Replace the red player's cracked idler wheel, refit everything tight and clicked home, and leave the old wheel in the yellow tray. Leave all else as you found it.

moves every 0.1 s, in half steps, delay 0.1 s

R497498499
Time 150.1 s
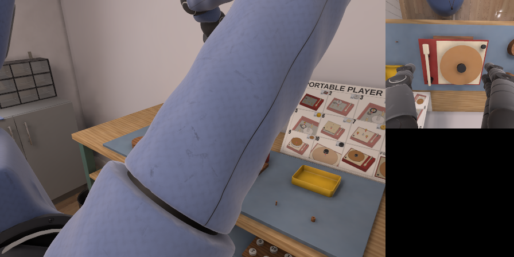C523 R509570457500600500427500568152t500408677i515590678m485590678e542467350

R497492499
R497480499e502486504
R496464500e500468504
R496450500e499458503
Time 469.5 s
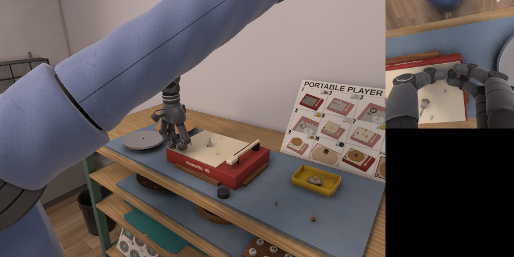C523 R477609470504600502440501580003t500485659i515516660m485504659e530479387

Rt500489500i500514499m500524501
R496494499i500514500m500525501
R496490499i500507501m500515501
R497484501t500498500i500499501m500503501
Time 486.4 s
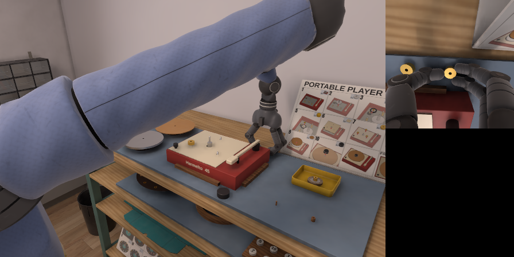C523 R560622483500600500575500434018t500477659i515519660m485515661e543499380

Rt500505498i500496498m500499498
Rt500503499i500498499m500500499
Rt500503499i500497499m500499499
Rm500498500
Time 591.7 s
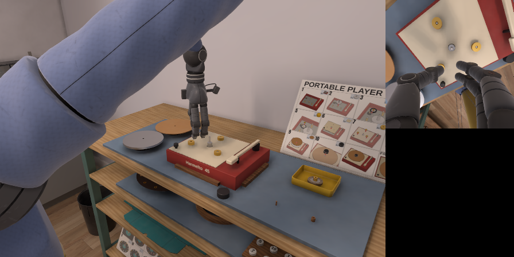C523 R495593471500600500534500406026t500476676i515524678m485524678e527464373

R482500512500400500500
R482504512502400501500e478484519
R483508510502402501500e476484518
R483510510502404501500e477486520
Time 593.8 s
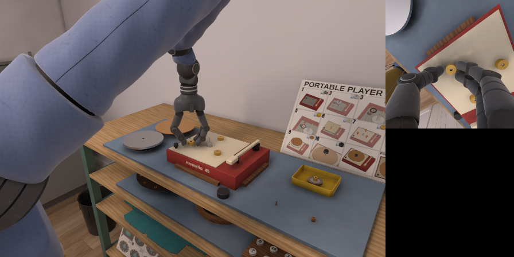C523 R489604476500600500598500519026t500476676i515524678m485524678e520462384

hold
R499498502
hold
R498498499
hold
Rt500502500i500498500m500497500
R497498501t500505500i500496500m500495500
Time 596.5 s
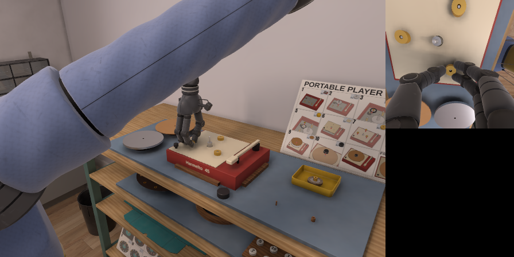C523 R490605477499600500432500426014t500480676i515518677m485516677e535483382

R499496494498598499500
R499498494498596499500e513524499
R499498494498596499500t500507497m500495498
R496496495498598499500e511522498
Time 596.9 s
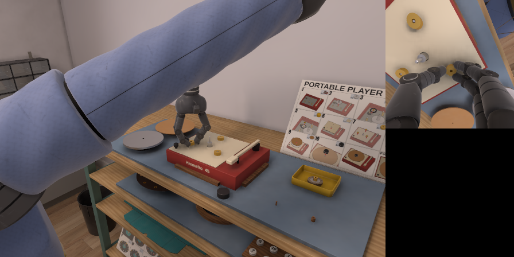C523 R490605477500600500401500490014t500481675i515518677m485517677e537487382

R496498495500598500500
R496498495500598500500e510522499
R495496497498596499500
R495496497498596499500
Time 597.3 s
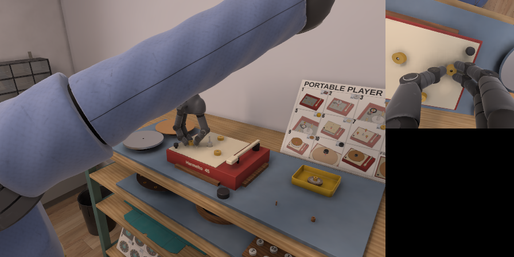C523 R490605476500600501419499558014t500482675i515518677m485517677e539492381

R494498498500596500500e509522501
R496498499500596500500
R496496499500590500500e506518502
R496498499500590500500t500506499i500496499m500494498e500502500
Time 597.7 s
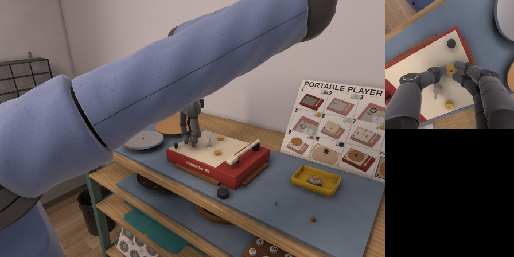C523 R490605476500600500476500597014t500482675i515518677m485517677e541496382

R496496499500594500500
R496496499500592500500e503512502
R497498501499560502500
R497496501500522500500
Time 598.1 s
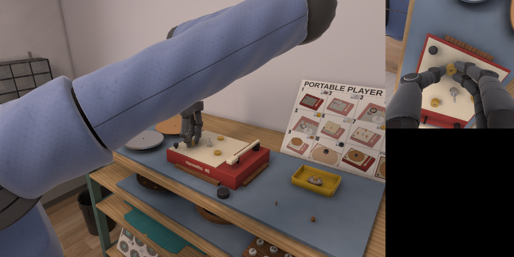C523 R489604476500600500541500591014t500481676i515518677m485516677e541497382

hold
hold
R498496499500498500500t500504499i500497500m500496499e497494501
R498496499500490500500t500501500i500499500m500499500e489472498
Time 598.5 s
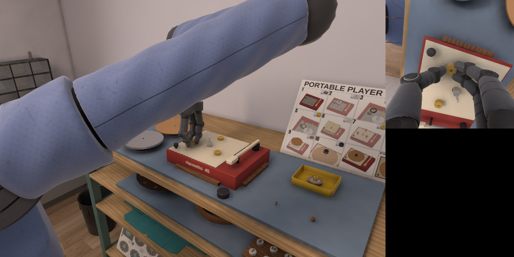C523 R489605476500600500544500590014t500481676i515518677m485516677e541497382

R498496499500460500500t500499500i500501500m500501500e485462497
R498496499500428500500t500498500i500502500m500502500
R500496500500412500500t500497500i500503500m500504500e491480499
R499496502500406500500t500497500m500504500
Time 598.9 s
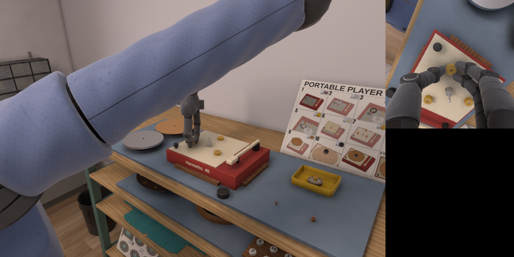C523 R490604476500600500509500600017t500480676i515521678m485518677e539491382

R497496501500402500500i500502499e491480499
R498498499500402500500t500498500i500500499m500502500
R497496501502402501500t500498500i500501500m500502500e492482497
R499498502502402501500
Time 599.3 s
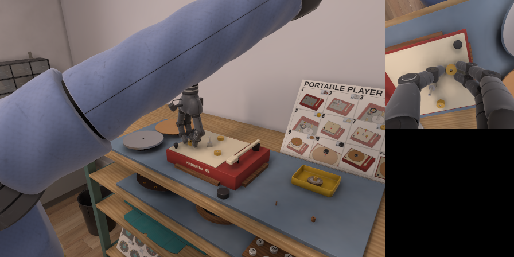C523 R490604476500600500441500581023t500477677i515522677m485521677e536486382

R499498502501404498500m500502501e490482501
R497498501501406498500
R497496501500408500500
R497496501500408500500
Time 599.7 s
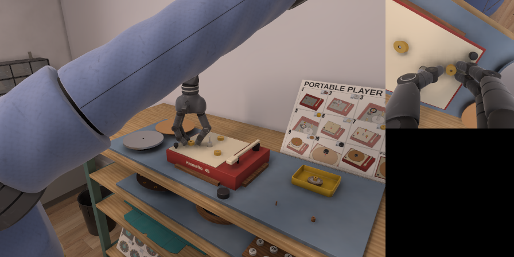C523 R490604476500600500402500522026t500475677i515523678m485523678e534481382

R497498501500406500500
R496498502500406500500
R496496502502404501500
R497496501502404501500e487480501
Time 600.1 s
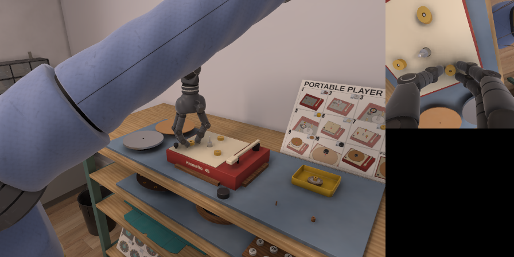C523 R490604476500600500411500454026t500475677i515523678m485524678e532478383

R497498501500404500500
R494496501501402498500
R494498501503402499500e486480503
R496498499502402501500
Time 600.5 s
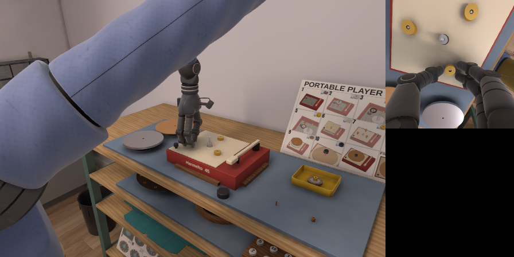C523 R490604477500600500465500406026t500475677i515523678m485524678e529474383

R496496499500404500500e482478505
R496498499500404500500
R496498499500404500500e481476504
R497496498502402501500
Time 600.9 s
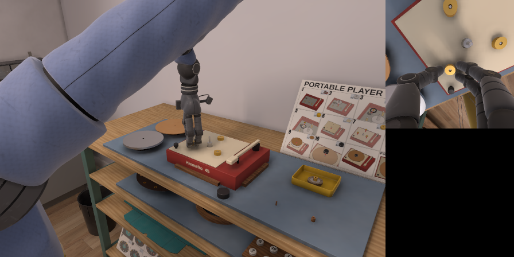C523 R489604477500600499536499407026t500475677i515523678m485524678e524468384

R494496498502400501500e479474503
R497498498500398500500
R496498499501398498500
R496498499502400501500e476478503
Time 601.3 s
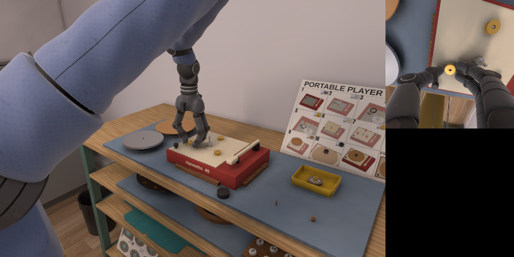C523 R489604476500600499590499457026t500475677i515523678m485524678e519462385

R498496499502400501500
R497496498500404500500
R497496498500440500500
R498498499
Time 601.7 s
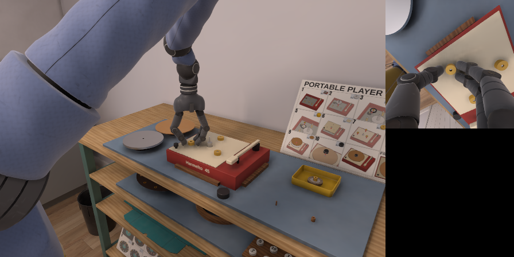C523 R489604476500600500597500525026t500475677i515523678m485524678e513456385

R500498500500498500500
R497498501
hold
hold
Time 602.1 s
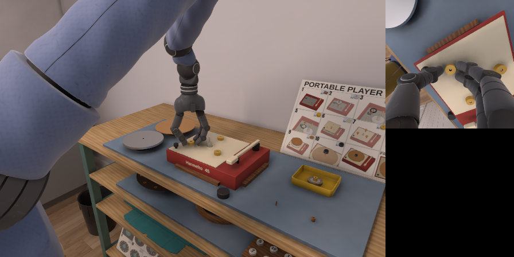C523 R489604476500600499596500529026t500475677i515523678m485524678e513456385

hold
hold
R496498499
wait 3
Rt500505500i500496500m500494500
R498498499500502500500e517516500
R497500501500504500500t500505500i500496500m500494500
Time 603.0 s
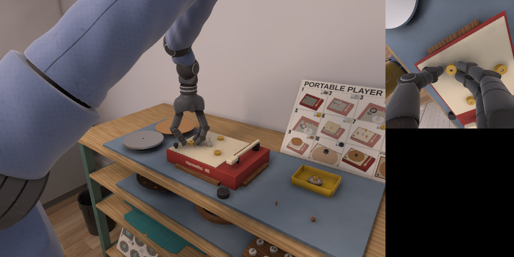C523 R489604476500600500596500528024t500476677i515523678m485523678e513456386

R498500499500508500500t500503500i500496500
R497498501501518498500t500502499i500499500m500498499
R497498501501532498500t500505498i500497499m500496498
R497498501500558500500t500508497i500495498m500494498
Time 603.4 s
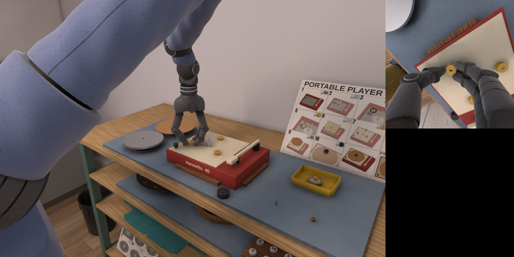C523 R489604476500600500598500521016t500480677i515519678m485518678e515458385

R499498502500584500500m500495498
R499498502500596500500t500509497i500494498m500495498e526530498
R499496502498598499500
R499496502498598499500m500496499
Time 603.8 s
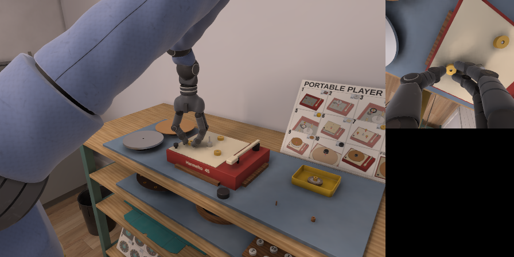C523 R489605476500600500594500466014t500481676i515518677m485516677e520463384

R500498500500598500500e526530498
R500498500500598500500
R501496498498600499500
R501498498498600499500e520530499
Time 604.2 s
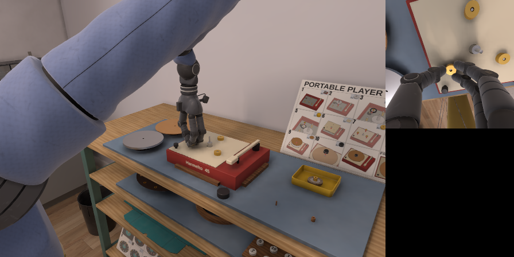C523 R489604477500600500547500412013t500481676i515518677m485515677e525468384

R499498497498598499500
R499498497498598499500
R499498497498598499500e520528499
R501498496498598499500
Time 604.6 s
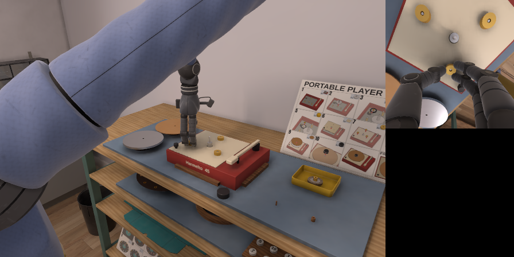C523 R489604477500600500475500403013t500481677i515518677m485515677e529475383

R499498494498598499500e517526497
R499498494498598499500
R499498494498600499500e517526497
R497498493500598500500
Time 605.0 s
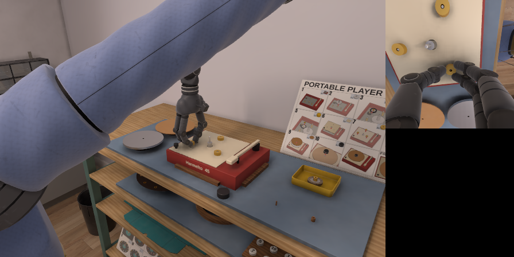C523 R490604477500600500417500445013t500481677i515518677m485515678e533480382

R497498493500598500500e516526498
R496498495497598501500
R496498495497598501500e513524502
R493498496500598500500
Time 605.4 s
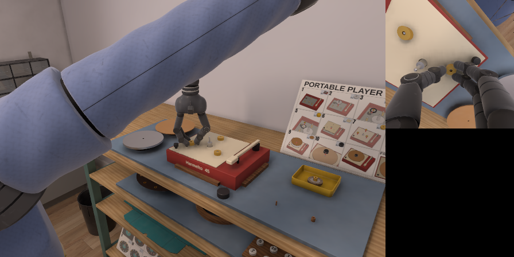C523 R490604476500600500401500515013t500481676i515518677m485516678e536485382

R493498496500600500500e513526499
R493496496497600501500e511526502
R492498497497598501500e508520503
R494498498500598500500e509522501
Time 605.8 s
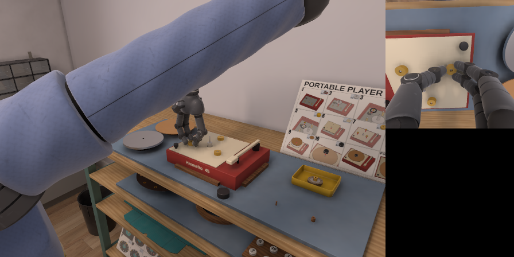C523 R490604476500600500437500578013t500482676i515518678m485516678e538489382

R494496498500598500500
R493496500500598500500
R493498500498598499500e507520504
R494496501498586499500
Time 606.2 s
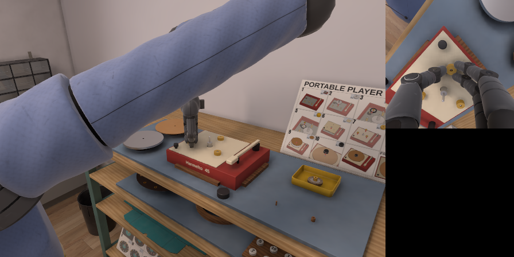C523 R490605476500600501506499600013t500482676i515518678m485516678e540494382

R494496501500550500500
R497498501500516500500
hold
hold
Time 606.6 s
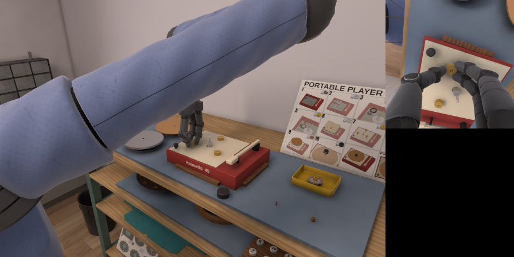C523 R489605476500600500545500589013t500482676i515519678m485516678e541496383

R497496501500498500500t500505498i500496499m500497499e498488496
R497496501500490500500t500501500i500499500m500499500e491472496
R497494501500460500500t500499500i500501500m500501500e486462495
R497494501502428501500t500498500i500503500m500503500
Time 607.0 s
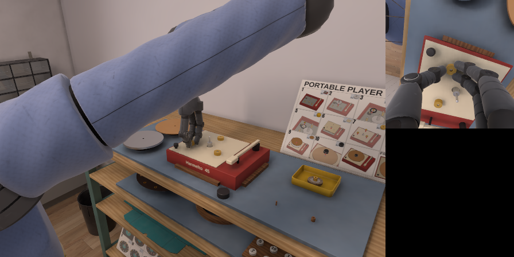C523 R489605476500600500542500591014t500481676i515519678m485516678e539493383

R498494499502410501500t500497500i500504500m500504500e492478494
R498498499500406500500t500496500i500504500m500504500
R497498501500404500500i500502500m500503500e490480501
R499496502500402500500
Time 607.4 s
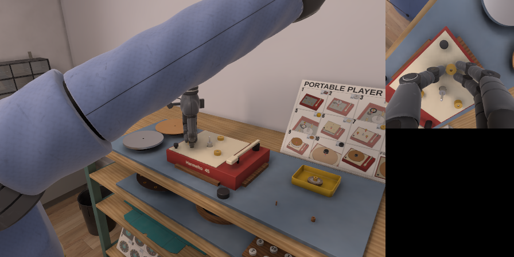C523 R490604476500600500482500598021t500478677i515522678m485520678e537486382

R500496500501402498500m500502500
R497498501502404501500t500499500m500502500e491482499
R497498501500404500500
R497496501500404500500e497496501
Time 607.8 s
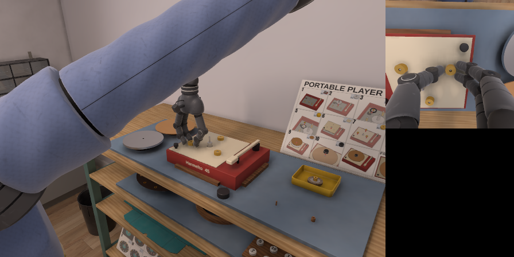C523 R490604476500600500421500562025t500476677i515523678m485523678e534482382

R497498501500408500500
R499498502502410501500
R499496502503408499500e490482501
R497496501501404498500
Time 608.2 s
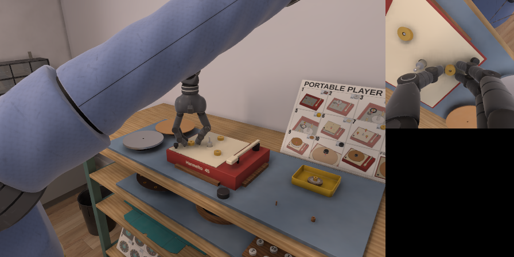C523 R490604476499600500400499497026t500475677i515523678m485523678e533480382

R494496501500402500500e484478506
R494498501500404500500
R497498501500404500500e483478503
R497498501502402501500
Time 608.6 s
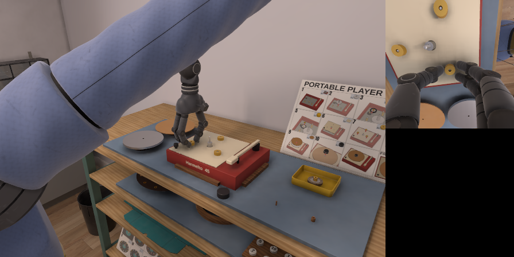C523 R490604476500600500427500432026t500475677i515523678m485523678e529474383

R497496501502402501500e483478503
R496496499503404499500
R493498500501402498500
R496498499500402500500e478478507
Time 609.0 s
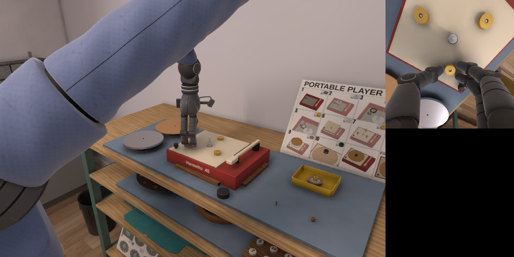C523 R490604477500600500491500400026t500475677i515523678m485523678e525469383

R496498499500404500500
R496496499502402501500
R496496499502400501500e478474504
R497498498500400500500
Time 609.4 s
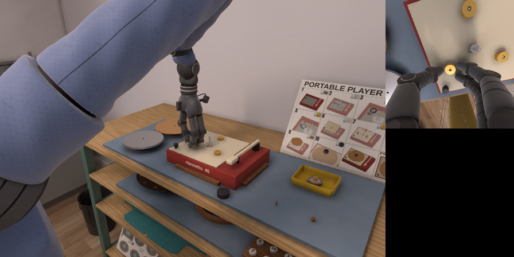C523 R489604477500600500560500420026t500475677i515523678m485523678e520463384

R497496498501400498500
R497498498502398501500e477478506
R497498498502398501500
R497496498500406500500
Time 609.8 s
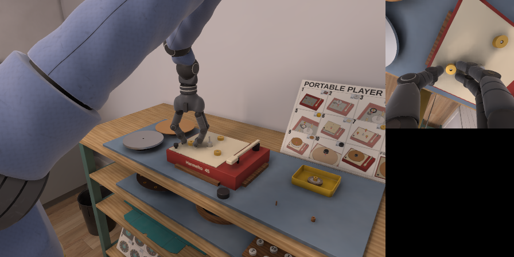C523 R489604476500600500599500484026t500475677i515523678m485523678e514457385

R498498499500440500500
R497496501
hold
hold
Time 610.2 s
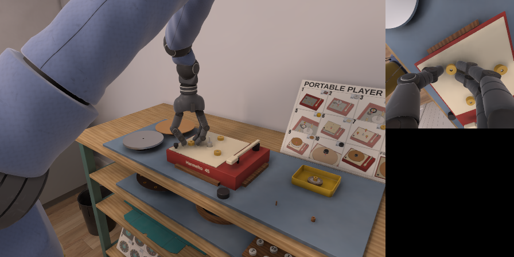C523 R489604476500600500596500529026t500475677i515523678m485523678e511454386

hold
hold
R497500501t500506500i500495500m500495500
R497500501501502498500e514516500
R498500499501504498500t500506500i500495500m500495500e517518500
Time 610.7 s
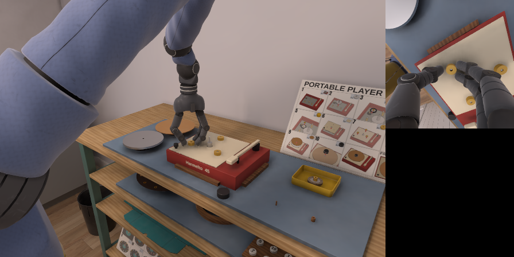C523 R489604476500600500596500529024t500476677i515523678m485523678e511454386

R498500499500508500500t500502499i500499499m500498499
R496498499500518500500t500505498i500497499m500497499
R496498499500532500500t500508497i500495498m500495498
R497498501498560499500t500509497i500494498m500494498
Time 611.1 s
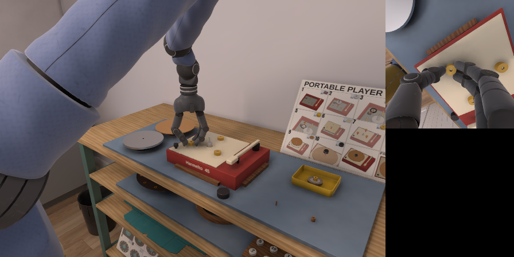C523 R489604476500600500598500521016t500480677i515519678m485518678e513456385

R499498502498584499500i500493498e523526501
R499498502500596500500
R500498500500598500500e527530496
R500498500498598499500
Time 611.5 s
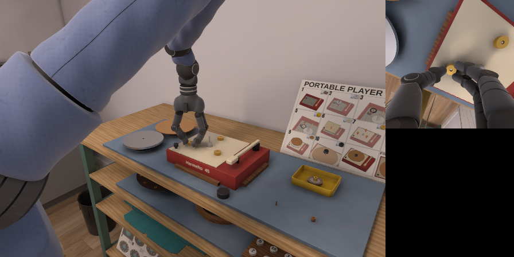C523 R489604476500600500594500466013t500482676i515518678m485516677e518461385

R500498500498598499500
R500498500500598500500e526532498
R501498498500600500500
R499498497498600499500
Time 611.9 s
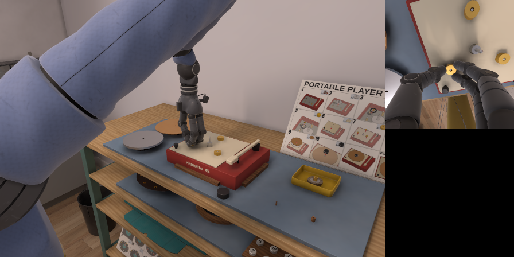C523 R489604477500600500547500412013t500481677i515518677m485516677e523466384

R499498497498598499500e521530502
R499498497498598499500
R499498497498598499500e520528499
R501498496498600499500i500496499m500498500
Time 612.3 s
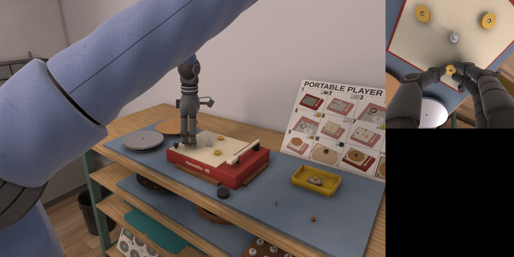C523 R489604477500600500476500403013t500481677i515517677m485515677e528472383

R499498494498600499500e518528498
R498498496498598499500
R498498496498598499500e516524498
R496498495500598500500
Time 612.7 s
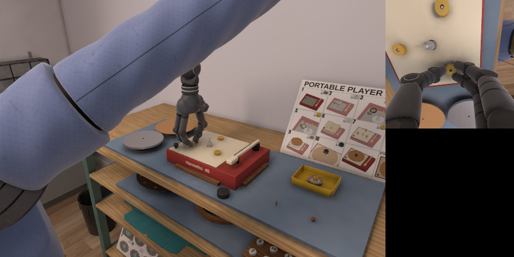C523 R490604477500600500416500445014t500481677i515517678m485516677e532478383

R497498493500598500500
R496498495497598501500e514526500
R496498495497598501500
R493498496498598499500e513524502
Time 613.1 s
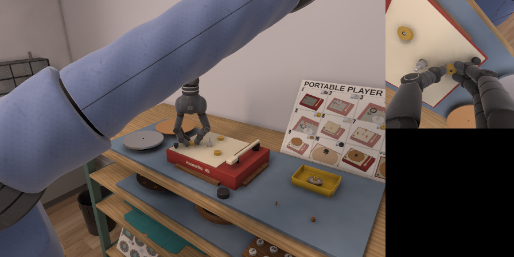C523 R490604476500600501401500515013t500481677i515518678m485517678e535483382

R493498496500598500500e512524501
R492498497500598500500e512524501
R494498498499598502500e511526502
R494498498499598502500i500494498m500496498
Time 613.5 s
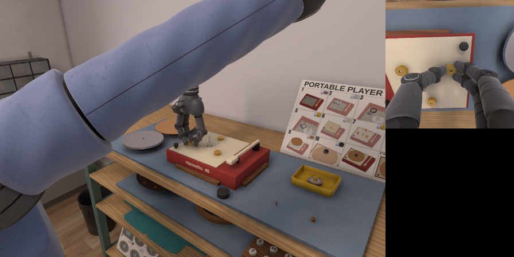C523 R490604476500600501437500578013t500482676i515518678m485517678e537487382

R494498498498598499500
R493498500498598499500e508522506
R494498501500598500500
R494496501500588500500
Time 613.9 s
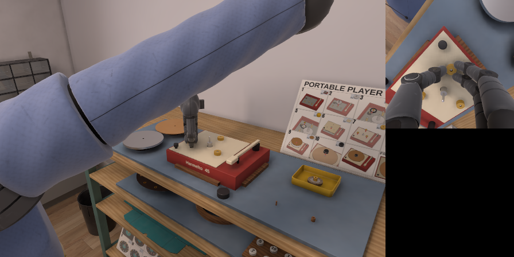C523 R490605476500600500505500600013t500482676i515518678m485517677e539492382

R496498499500550500500e503512502
hold
R497496501500502500500t500506498i500495498m500497499
Rt500505498m500498499
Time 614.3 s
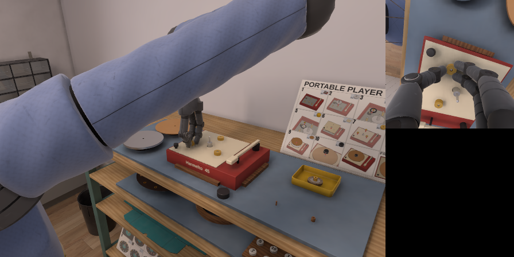C523 R489605476500600500544500590013t500482676i515518678m485517677e540494382

hold
hold
Rm500498500
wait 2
R499496502500498500500t500504499i500497499e497494501
R497496501500490500500t500501500i500499500m500500499e489474498
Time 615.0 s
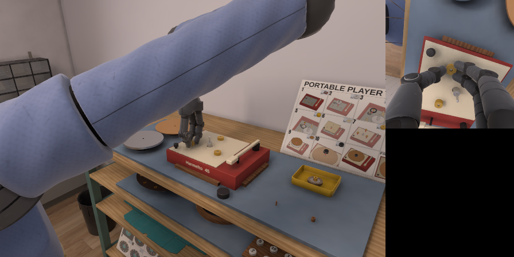C523 R489604476500600500544500590014t500481677i515518678m485517678e540494382

R498494499501460498500t500499500i500501500m500501500e483462496
R498494499501428498500t500498500i500503500m500503500
R498496499500412500500t500496499i500503499m500504500e492478497
R500498500500406500500i500504500m500505500
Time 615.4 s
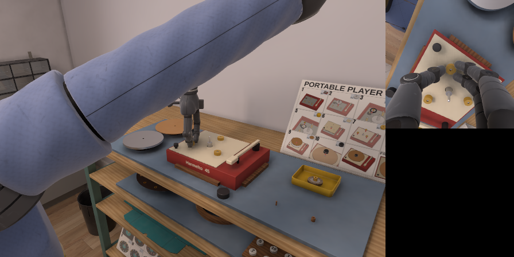C523 R489604476500600500509500600017t500479677i515520678m485518677e537488382

R500496500500402500500t500497500i500503500e491480499
R498498499500402500500t500498500
R497496501500402500500e489480498
R499498502500406500500t500499500
